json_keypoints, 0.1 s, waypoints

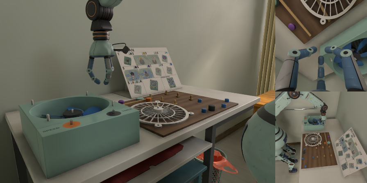R 568 128 140, -1 1 -100, -41 91 1, 24, tips 0 -22 145, 17 10 144, -17 9 144. Base. Camera -65 481 255, 75 -62 -22, -64 -77 -2
{"arm": {"points": [568.8, 126.9, 259.7, 576.6, 107.4, 139.5, 558.4, 147.9, 140.0], "thumb": [0.0, -21.6, 145.0], "index": [17.4, 9.9, 144.4], "middle": [-16.5, 9.4, 144.3]}, "base": [0.0, 0.0, 0.000]}

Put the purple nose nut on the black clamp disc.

{"arm": {"points": [619.3, 33.3, 229.7, 639.7, 15.6, 109.7, 598.1, 50.4, 109.7], "thumb": [0.0, -25.2, 147.3], "index": [21.8, 12.7, 146.9], "middle": [-21.6, 13.0, 146.8]}, "base": [0.4, 0.6, 0.000]}
